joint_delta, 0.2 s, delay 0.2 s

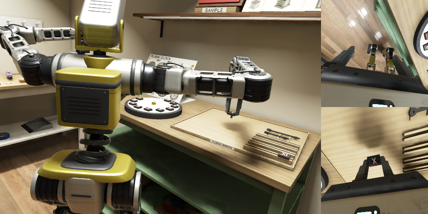R joints 82 116 -74 110 -84 98 35, 223 -541 101, 0 -1 -100, -64 -77 0, 35. L joints 114 47 -91 117 -68 97 -109, 360 162 171, 0 0 -100, 0 -100 0, 110. Torso joints 345. Base. Camera -744 -204 388, 96 -2 -29, 1 -100 8

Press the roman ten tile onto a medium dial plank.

R475352544536502514689465 B500500500
